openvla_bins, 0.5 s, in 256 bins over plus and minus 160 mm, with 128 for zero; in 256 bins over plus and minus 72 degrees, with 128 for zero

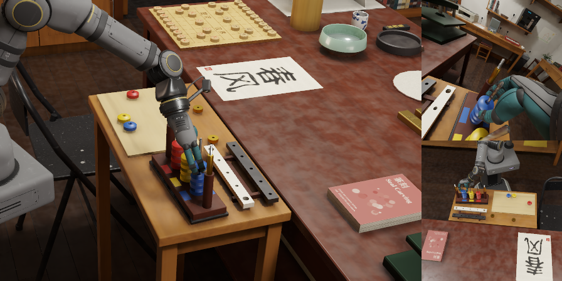R -28 49 1504, 26 80 54, 9 53 -84, 29, tips 13 17 105, 20 60 106, 5 59 105. Base. Camera 944, 6 -85 -53

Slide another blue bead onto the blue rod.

128 131 130 128 128 128 112 128 125 128 128 132 128 128 132 128 128 128 128
